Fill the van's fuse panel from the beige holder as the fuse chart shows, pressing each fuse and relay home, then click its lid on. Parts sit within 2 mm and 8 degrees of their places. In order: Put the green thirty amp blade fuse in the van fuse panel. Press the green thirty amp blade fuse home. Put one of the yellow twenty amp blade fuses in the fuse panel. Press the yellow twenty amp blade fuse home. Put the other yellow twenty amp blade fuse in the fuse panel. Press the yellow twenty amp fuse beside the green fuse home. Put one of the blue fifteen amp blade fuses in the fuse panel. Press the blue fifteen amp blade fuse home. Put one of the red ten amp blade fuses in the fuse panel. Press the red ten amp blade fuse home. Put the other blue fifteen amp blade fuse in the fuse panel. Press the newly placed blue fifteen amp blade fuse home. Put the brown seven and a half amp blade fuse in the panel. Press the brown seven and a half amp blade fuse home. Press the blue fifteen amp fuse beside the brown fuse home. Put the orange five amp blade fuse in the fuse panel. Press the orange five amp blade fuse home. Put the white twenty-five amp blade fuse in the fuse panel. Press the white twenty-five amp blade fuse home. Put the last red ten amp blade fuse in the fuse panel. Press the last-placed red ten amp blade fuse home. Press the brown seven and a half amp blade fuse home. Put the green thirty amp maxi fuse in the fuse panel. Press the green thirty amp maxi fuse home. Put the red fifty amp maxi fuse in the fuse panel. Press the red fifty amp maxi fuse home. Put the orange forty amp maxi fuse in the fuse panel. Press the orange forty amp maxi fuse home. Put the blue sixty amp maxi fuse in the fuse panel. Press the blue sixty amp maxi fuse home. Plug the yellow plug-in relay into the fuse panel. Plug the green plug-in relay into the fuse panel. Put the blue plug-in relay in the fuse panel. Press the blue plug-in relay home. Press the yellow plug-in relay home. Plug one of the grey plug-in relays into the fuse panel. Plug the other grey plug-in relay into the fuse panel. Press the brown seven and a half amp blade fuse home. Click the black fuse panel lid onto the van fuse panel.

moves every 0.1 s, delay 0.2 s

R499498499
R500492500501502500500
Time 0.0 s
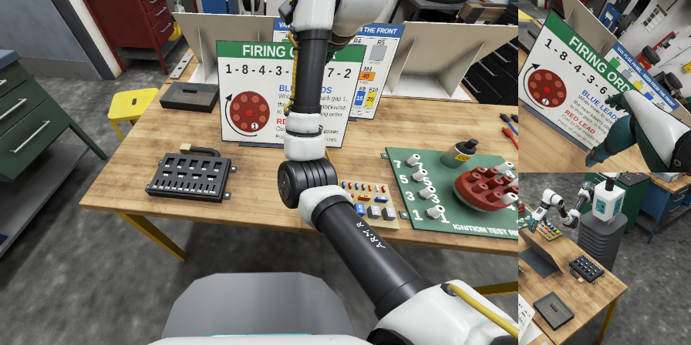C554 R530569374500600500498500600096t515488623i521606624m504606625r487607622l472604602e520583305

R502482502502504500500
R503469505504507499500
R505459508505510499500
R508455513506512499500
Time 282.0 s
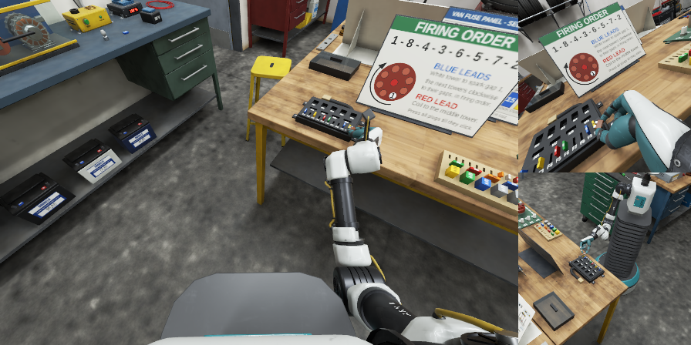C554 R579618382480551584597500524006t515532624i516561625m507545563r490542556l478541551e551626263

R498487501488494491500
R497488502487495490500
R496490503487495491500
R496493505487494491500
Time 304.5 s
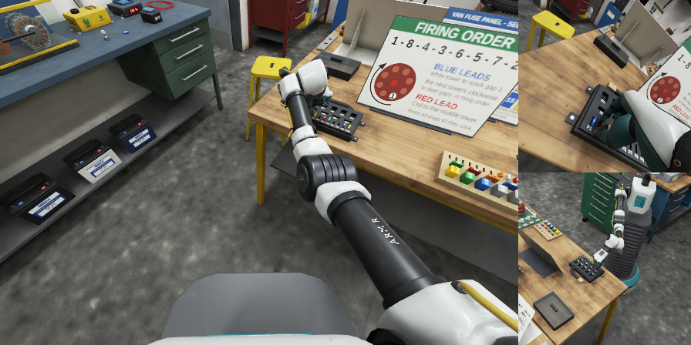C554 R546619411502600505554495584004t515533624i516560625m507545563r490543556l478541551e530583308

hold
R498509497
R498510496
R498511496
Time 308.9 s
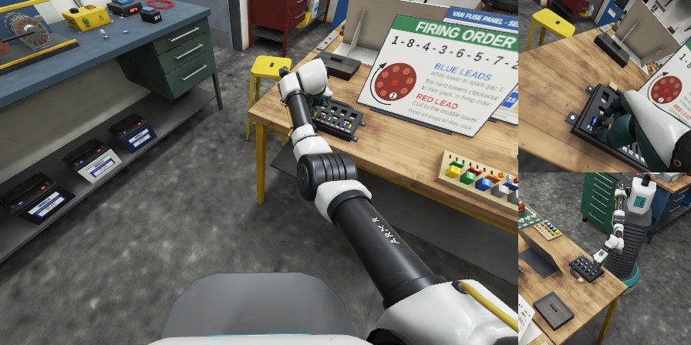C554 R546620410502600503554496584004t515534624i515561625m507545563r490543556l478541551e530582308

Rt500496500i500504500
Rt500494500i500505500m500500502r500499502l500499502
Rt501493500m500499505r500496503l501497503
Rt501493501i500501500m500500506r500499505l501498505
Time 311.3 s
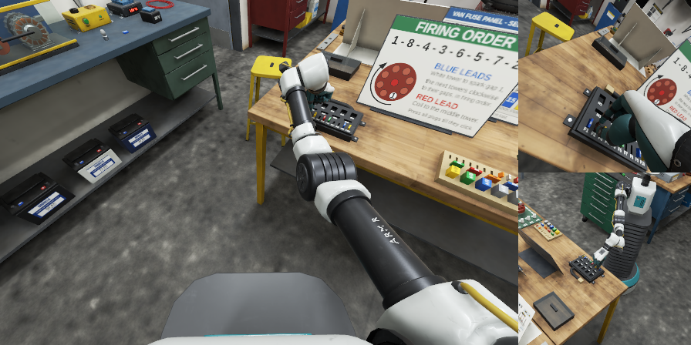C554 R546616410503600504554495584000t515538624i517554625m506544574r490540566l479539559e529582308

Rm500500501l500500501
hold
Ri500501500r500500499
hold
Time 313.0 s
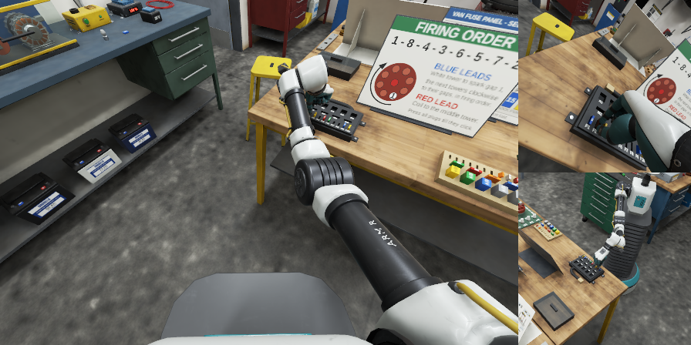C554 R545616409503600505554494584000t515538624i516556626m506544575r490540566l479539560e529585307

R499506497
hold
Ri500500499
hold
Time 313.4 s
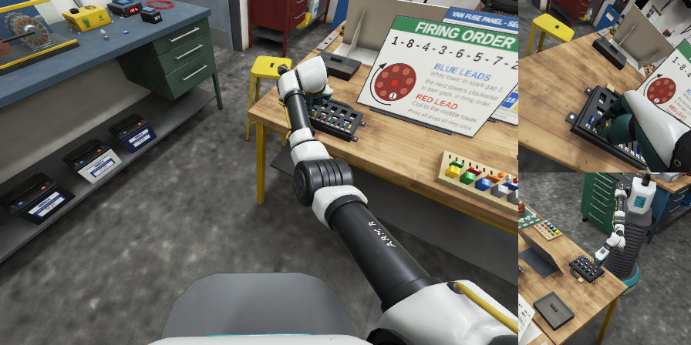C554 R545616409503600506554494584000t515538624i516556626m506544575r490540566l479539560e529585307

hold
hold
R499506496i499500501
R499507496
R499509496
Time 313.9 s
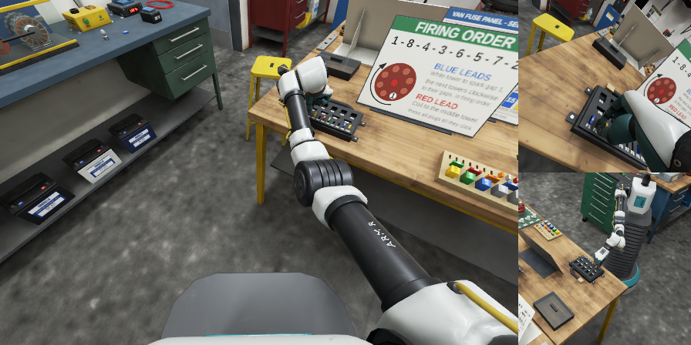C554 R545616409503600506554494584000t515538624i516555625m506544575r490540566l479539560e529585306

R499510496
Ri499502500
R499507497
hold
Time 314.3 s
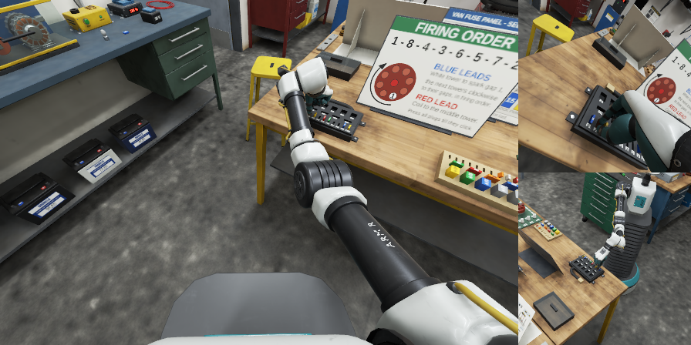C554 R545617408503600506554493584000t515538624i516555626m506544575r490540566l479539560e529586306

hold
hold
Ri500500501
hold
hold
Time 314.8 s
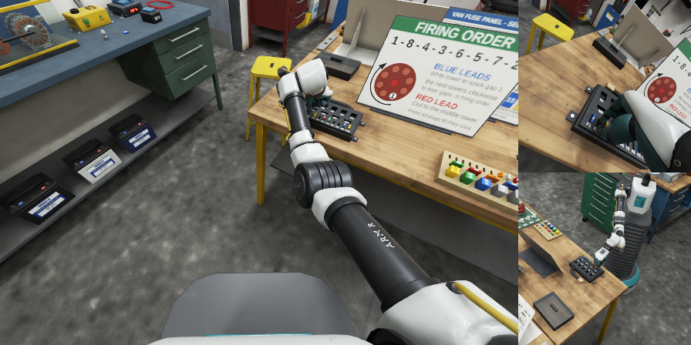C554 R545617408503600506554493584000t515538624i516556625m506544575r490540566l479539560e529586306

hold
Ri500499499
hold
Ri500498499
hold
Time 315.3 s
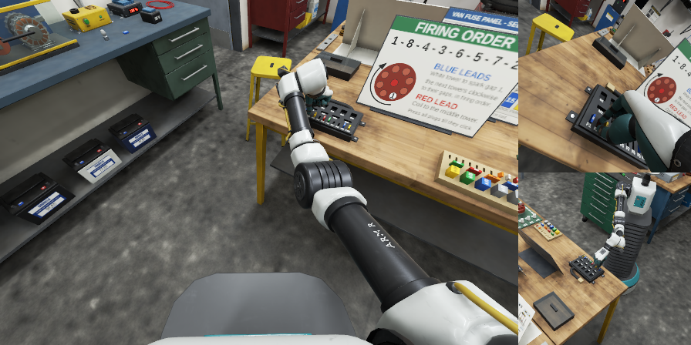C554 R545617408503600506554493584000t515538624i516557626m506544575r490540566l479539560e529586306

R498504497
R498502498i500497499
R498500499
R499498499
R499496499
R500496500
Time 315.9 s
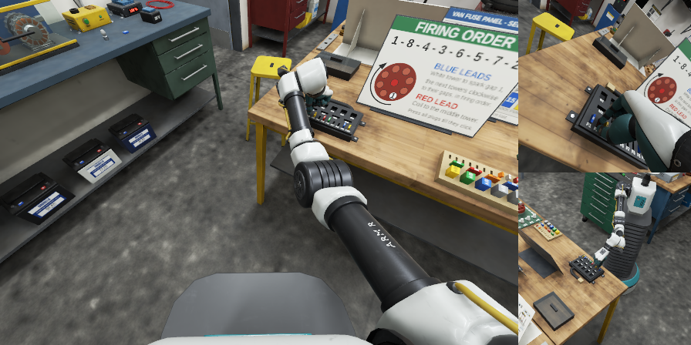C554 R545617408503600505554494584000t515538624i516556625m506544575r490540566l479539560e528586306

R502496503
R503497505i500501501
hold
hold
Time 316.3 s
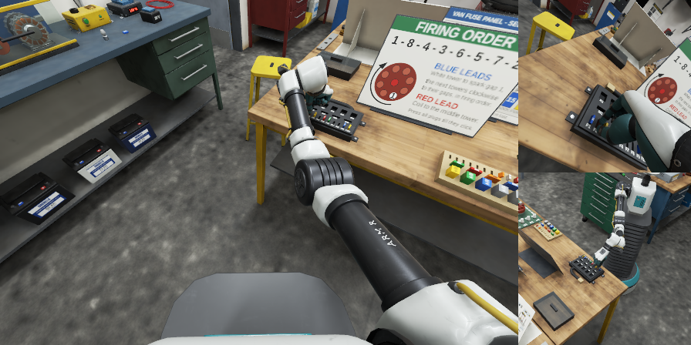C554 R545616409503600504554495584000t515538624i516554625m506544575r490540566l479539560e529583307

hold
R499498499
hold
R499501499
R499504498
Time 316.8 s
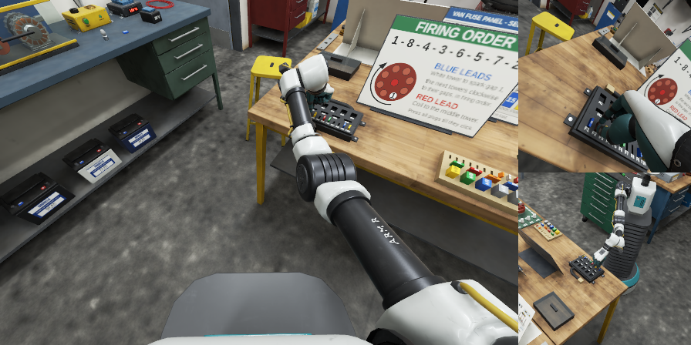C554 R546616410503600504554495584000t515538625i516556626m506544575r490540566l479539560e529582308

R499507498
R499508497
R500510497
R500512497
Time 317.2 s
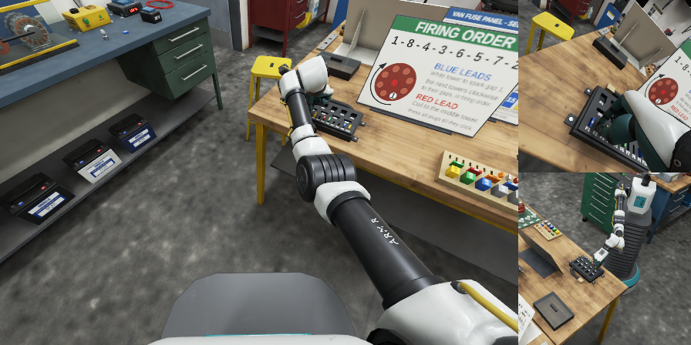C554 R546617410503600505554494584000t515538624i516556626m506544575r490540566l479539560e529583308

R500513498
Ri500500499
hold
hold
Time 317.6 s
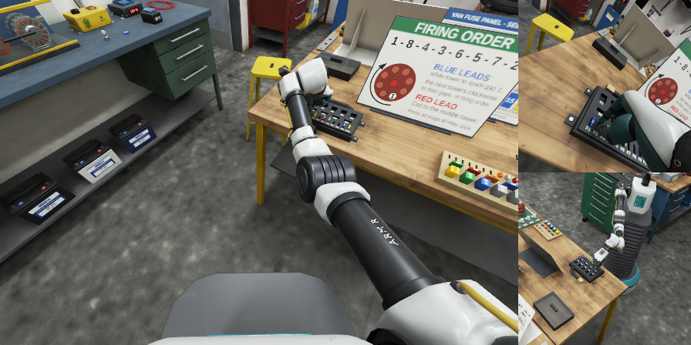C554 R546618411503600506554493584000t515538624i516556626m506544575r490540566l479539560e530583308

hold
R500509498t501506498i501493498m500500499l500500499
R500505499t502514495i503485494m500500497r500500497l501500497
R500501500t503523490i504477489
R500497500m500500497r500500497l501500497
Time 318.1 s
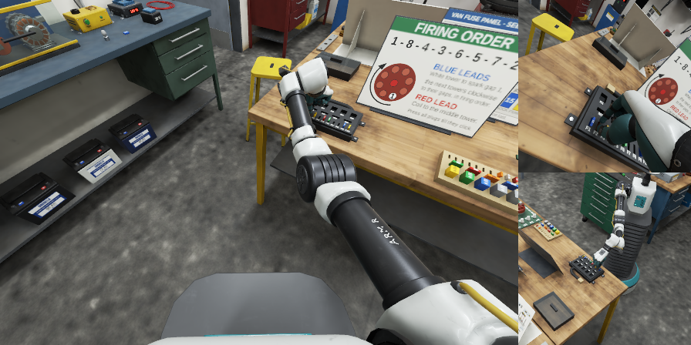C554 R546618411503600506554494584000t515539624i516556625m506544574r490540566l479539560e530583309

R500495500m500500497r500500497l501500497
R499493500i502484492m500500497r500500497
R495492500t503520491i502485492m500500497r500500497l500500498
R491493501t501497501i499506502m500500505r500501504l500501504
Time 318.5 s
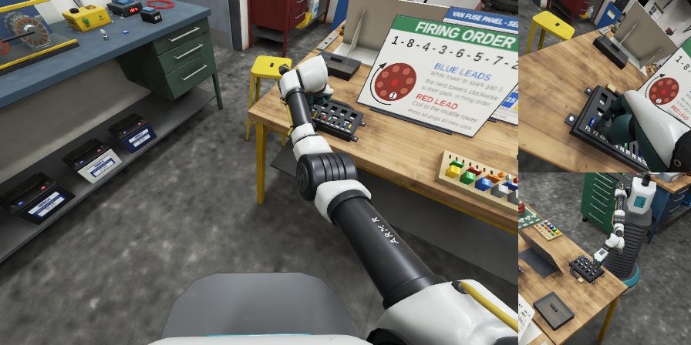C554 R546617410502600504554495584000t514541623i518549623m506544570r490540562l479539555e529582308

R487497501i498506502
R487499501l500500503
R491501499i499502501r500500502l500500502
R496502499l500499501
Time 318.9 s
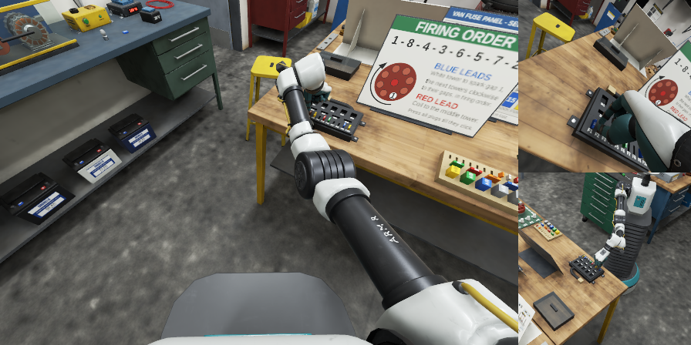C554 R542616411503600505554495584000t515539624i517555625m506544574r490541564l479540558e527580308

R500503498
R500504498
R500506498
R499508498
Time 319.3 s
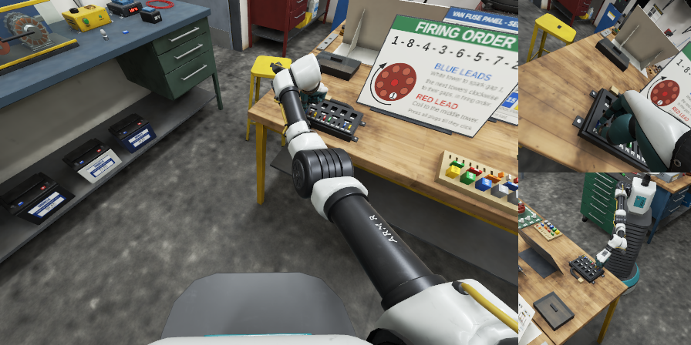C554 R541617411503600505554494584000t515538624i516555625m506544574r490540566l479539560e527580308

hold
hold
R500508496
R501508496
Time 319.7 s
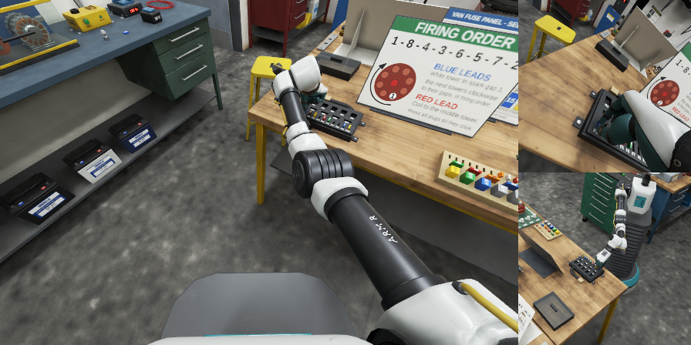C554 R541617412503600506554493584000t515538624i516555625m506544574r490540566l479539560e527580309

hold
R501507497i499504501
R501507497
Ri499505502
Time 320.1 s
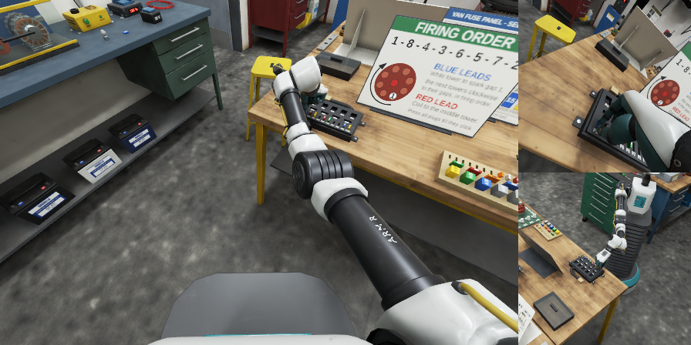C554 R541617412503600506554493584000t515538624i517553625m506544574r490540566l479539560e527580309

Ri499506502
Ri499507502
hold
R500506497i499508502
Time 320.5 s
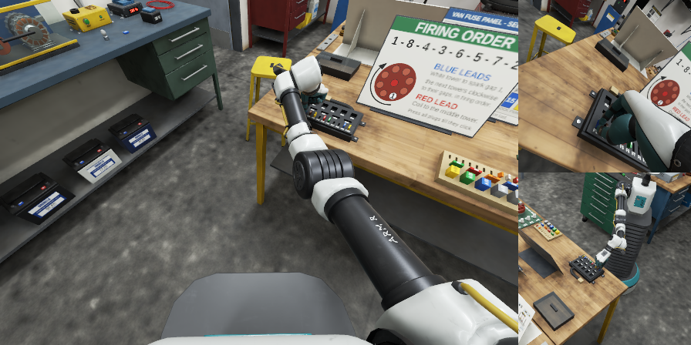C554 R542617412503600506554494584000t515538624i517553624m506544574r490540566l479539560e528580309

R499503497
R499500497i498509503
R499498498
R499496499i498508502
R499496499
R499496498i499502500
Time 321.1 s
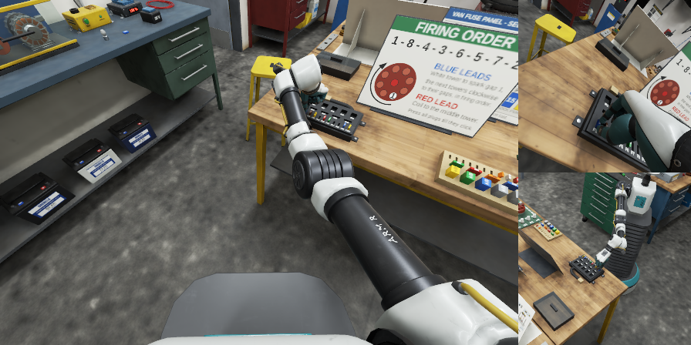C554 R541617411502600505554495584000t515538624i516558627m506544574r490540566l479539560e527580308

R499496498i501496499
Ri501494498
hold
hold
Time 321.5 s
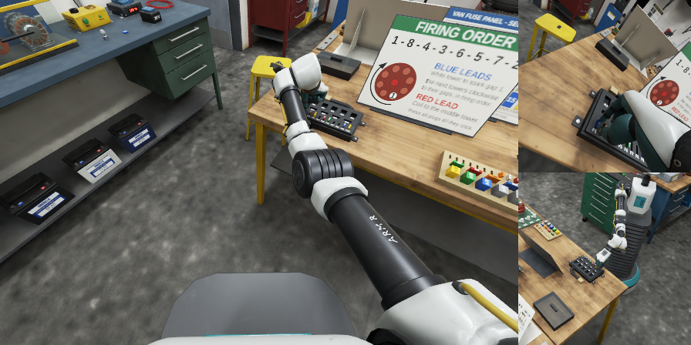C554 R541616411503600504554495584000t515538624i516559627m506544574r490540566l479539560e527580308

R500499500
R501500501
R501502501
R500504499
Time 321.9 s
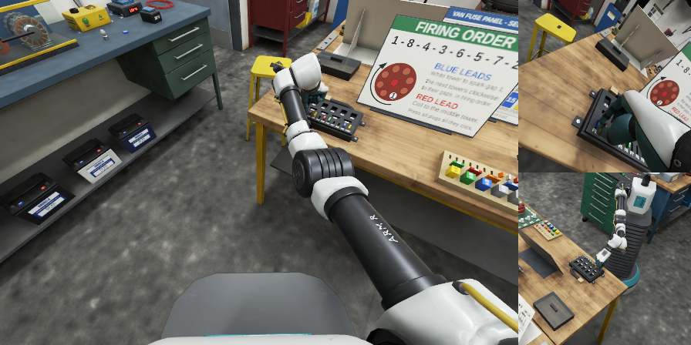C554 R542616412503600504554495584000t515538624i516556625m506544574r490540566l479539560e527579309

R499506498
R499509497i500501501
R499512496
R499514496
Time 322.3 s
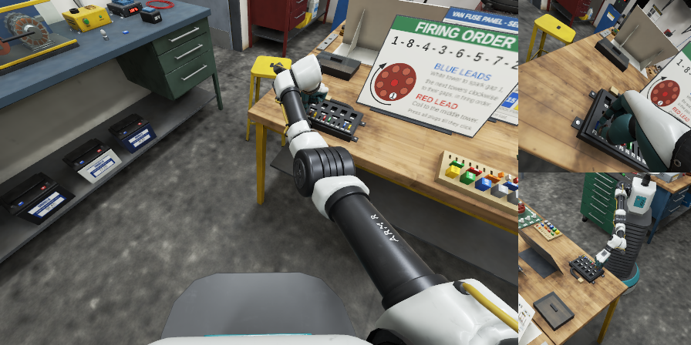C554 R542617412503600506554494584000t515538624i516555625m506544574r490540566l479539560e528579309

R499515496
Ri499503501
hold
Ri499504501
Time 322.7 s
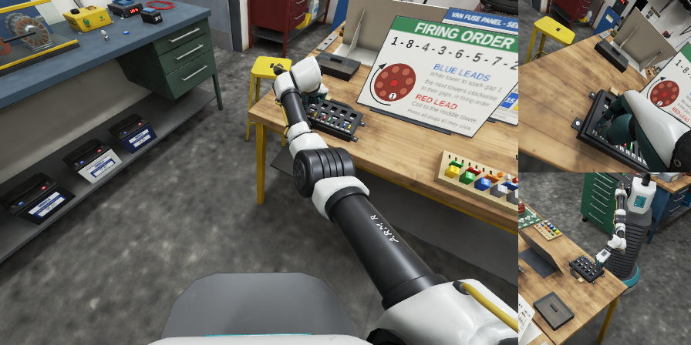C554 R542617413503600507554492584000t515538624i517553625m506544574r490540566l479539560e528580309

Ri499505501
Ri499504501
hold
R499509496
R499505496t500492500i498513501
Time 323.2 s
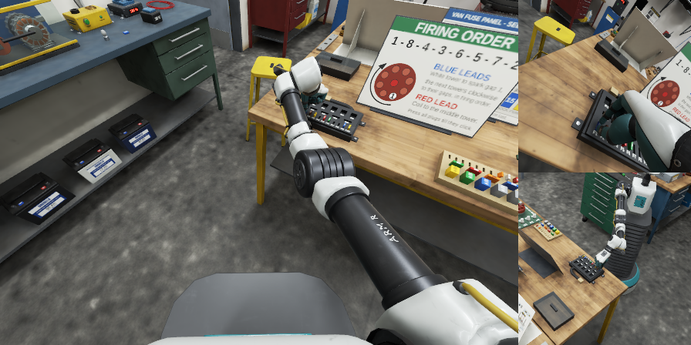C554 R542617413503600507554492584000t515538624i516555625m506544574r490540566l479539560e528580309

R499501497t500487500i498519500
R499497498t500489500i498521500
R500496501497500501500t500494500i499514500
R500494502496500503500i500499500
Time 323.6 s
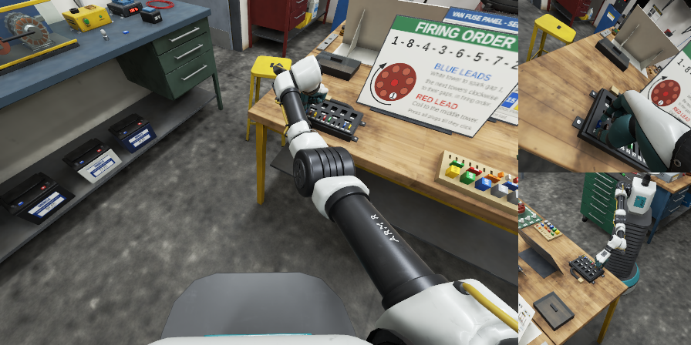C554 R542618412503600505554495584011t515529624i515567625m506544574r490540566l479539560e528579309

R500496500496500502500i501493500
R499499498
R499502498500500500500i500496500
R499505498
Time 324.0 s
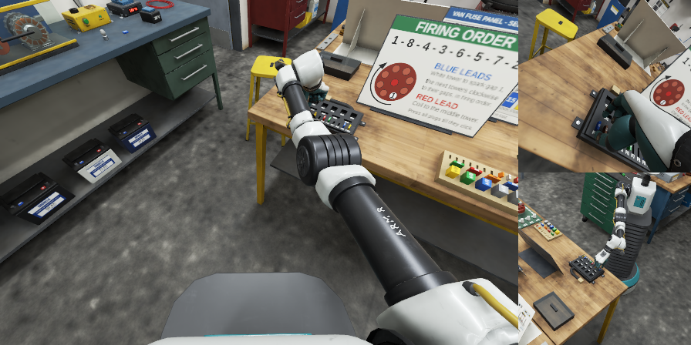C554 R542617413500600500554500584016t515526624i515569625m506544574r490540566l479539560e528572311

R500505498
R499504498
hold
R499499498
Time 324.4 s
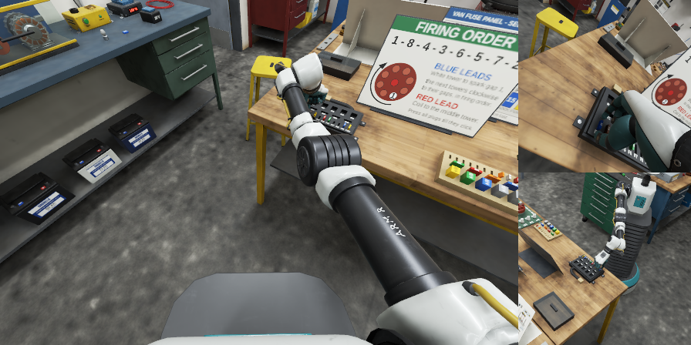C554 R542620413500600500554500584015t515526624i515568625m506544574r490540566l479539560e529573311

Ri500499500
Rt500504500i500495500
hold
Rt500504500i500494500
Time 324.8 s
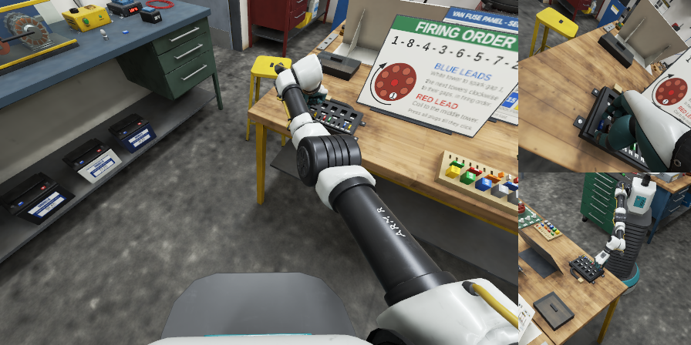C554 R542620413500600500554500584015t515526624i515568625m506544574r490540566l479539560e529573311

Rt500504500i501494500
Rt500504500i501494500
Rt500504500i500498499
Rt500503499i501493498
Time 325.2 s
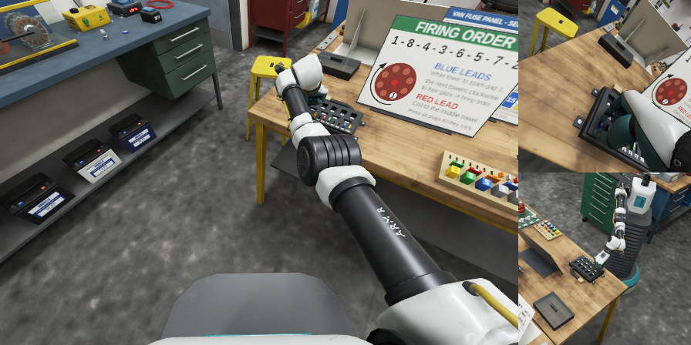C554 R542619413500600501554499584007t515531625i515562626m506544574r490540566l479539560e529573311

Rt501509497i502487496m500500497r500500498l500500498
Rt501515495i503481494r500500497l501500497
Rt501516494i503481493m500500497
Rt501516495i503481493m500500497r500500497l501501497
Rm500500497r500500497
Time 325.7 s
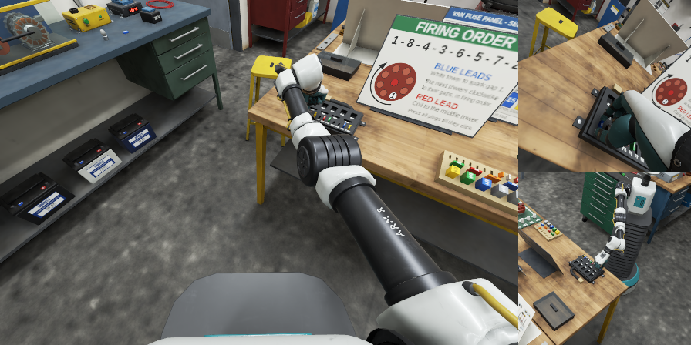C554 R542620413500600501554499584005t515532624i515561626m506544571r491540563l479539557e529573311

Rm500500497l500500498
Rm500500497r499500497l500500498
hold
Rm500500497r500501497l500501498
R498498498
R498497498m500500497r500501498l500501498
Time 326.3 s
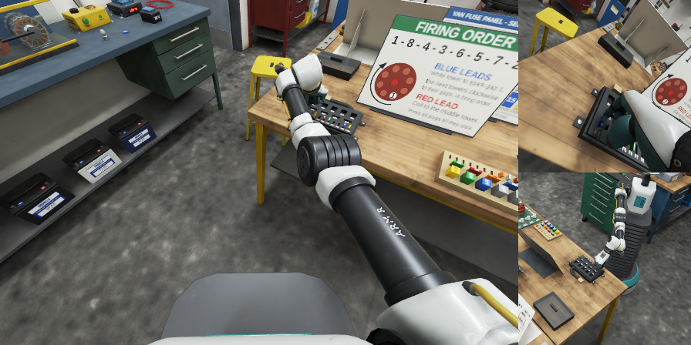C554 R542620413500600501554499584005t515532624i515561626m507544567r490540558l479540553e529573311

hold
R499496498
Rt502516495m500501499r500501499l500501499
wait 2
R499497498
R499499498t501512496i502486495r499501500
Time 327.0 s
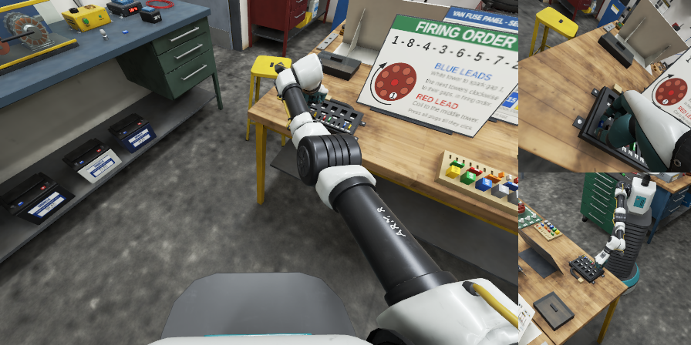C554 R542619413500600500554500584006t515532624i515561626m507545563r490542556l478542551e529573311

Rt501504499i501495499r500501500
Rt500499500i500501500r500499500
Rt500497500i500503500r500499500
Rt500495500i499505500
R499499498t500494500i499507500m500498504r500499504l500498504
Rt500497500m500499504l500499503
